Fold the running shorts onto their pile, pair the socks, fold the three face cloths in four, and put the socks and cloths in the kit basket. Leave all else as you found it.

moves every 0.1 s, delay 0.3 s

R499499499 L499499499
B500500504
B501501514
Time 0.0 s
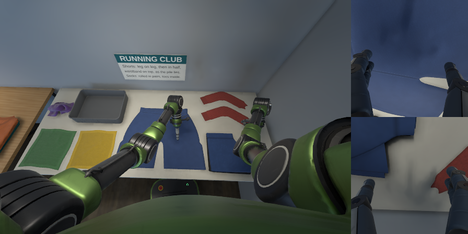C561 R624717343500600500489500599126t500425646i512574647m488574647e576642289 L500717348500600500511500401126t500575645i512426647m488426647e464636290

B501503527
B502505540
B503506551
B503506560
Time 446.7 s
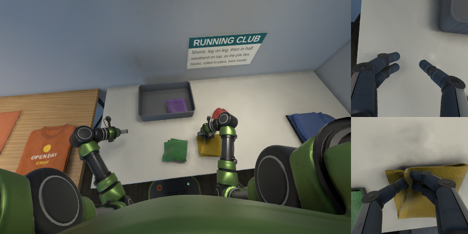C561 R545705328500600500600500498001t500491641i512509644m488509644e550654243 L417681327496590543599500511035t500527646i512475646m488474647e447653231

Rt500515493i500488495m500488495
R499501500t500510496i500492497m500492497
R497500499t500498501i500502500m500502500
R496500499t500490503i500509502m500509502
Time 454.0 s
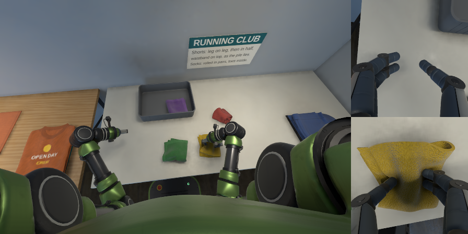C561 R554707317503600500600497493046t500468646i512531647m488531646e546652233 L417681327496590543599500511035t500527646i512475646m488474647e447653231

Rt500515495i500486496m500486496
Rt500507499i500492498m500492499
Rt500503501i500495500m500496501
Rt500504500m500495500
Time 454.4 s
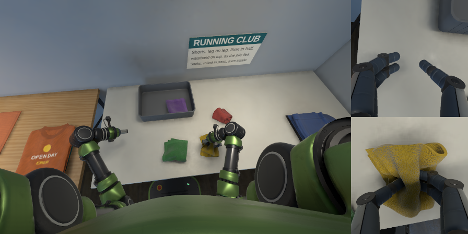C561 R554707316503600500600497493016t500485641i512519644m488518644e546652232 L417681327496590543599500511035t500527646i512475646m488474647e447653231

Rt500505499i500493499m500494499
Rt500508498i500491498m500492498
Rt500514495i500486496m500488496
Rt500517493i500484494m500485495
Rt500524488i500478491m500479492
Rt500524487i500477490m500478491
Rt500525487
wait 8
R499497500502500501500
R498490500505501502500
R496481502509501503500i500478491
R493475504511502503500m500479491
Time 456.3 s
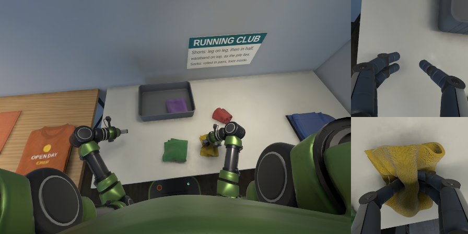C561 R554707316503600500600497493012t500486642i512516645m488515645e546652232 L417681327496590543599500511035t500527646i512475646m488474647e447653231

R491472505511501503500
R488472506510500502500t500525486
R487473508509500502500
R485474509508500501500
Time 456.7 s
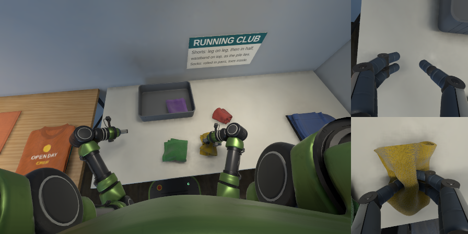C561 R552702317500600509600500492012t500486642i512515645m488515644e544651229 L417681327496590543599500511035t500527646i512475646m488474647e447653231

R484475510508500501500
R482476510507499501500
R481478511506499501500
R480480512506498501500
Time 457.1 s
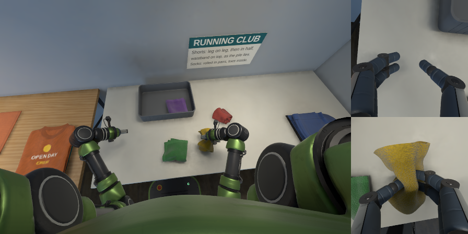C561 R548692321498598520600503492012t500486642i512515645m488515644e544650225 L417681327496590543599500511035t500527646i512475646m488474647e447653231

R481483512
R483486510503498500500
R486489508502499500500
R489492506502499500500
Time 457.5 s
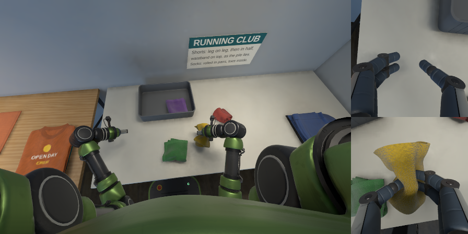C561 R542685324498596527600504493012t500486642i512515645m488514644e547650225 L417681327496590543599500511035t500527646i512475646m488474647e447653231

R493495504
R497497501501499501500
hold
hold
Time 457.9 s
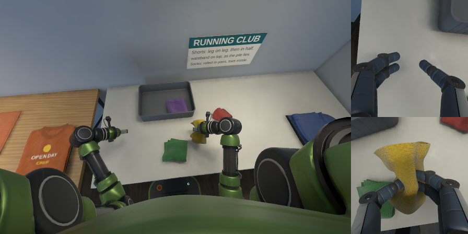C561 R536680328498595530600504495012t500486642i512515645m488514644e550651228 L417681327496590543599500511035t500527646i512475646m488474647e447653231

hold
R499500499
R493497503
R485494507501499500500
